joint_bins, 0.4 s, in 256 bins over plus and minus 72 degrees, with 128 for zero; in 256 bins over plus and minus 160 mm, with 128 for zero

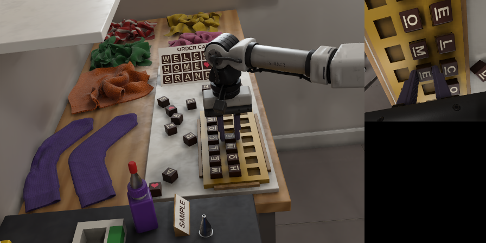R joints -86 79 95 107 102 89 56, 646 248 42, 0 0 -100, 98 21 0, 25. Torso joints 689. Camera 485 1137 671, 25 -81 -54, -97 -22 -12

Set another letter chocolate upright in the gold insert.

128 128 128 128 128 128 128 93 128
